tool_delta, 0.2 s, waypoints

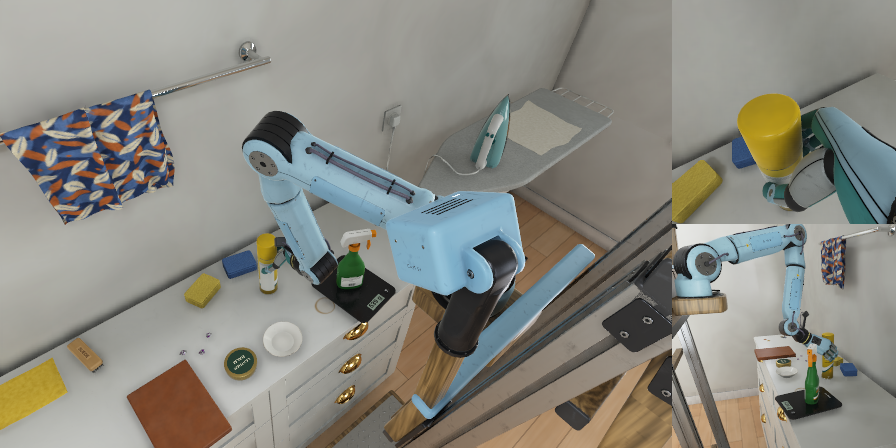R -134 1006 849, -69 73 5, 8 0 100, 51, tips 15 15 124, 21 80 126, 4 81 125, -12 77 122, -27 78 109. Camera 1137, 4 70 71, 100 -6 0

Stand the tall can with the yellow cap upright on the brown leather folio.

R532501465501500499486t502521497i500487498m500492498r500497499l500498500
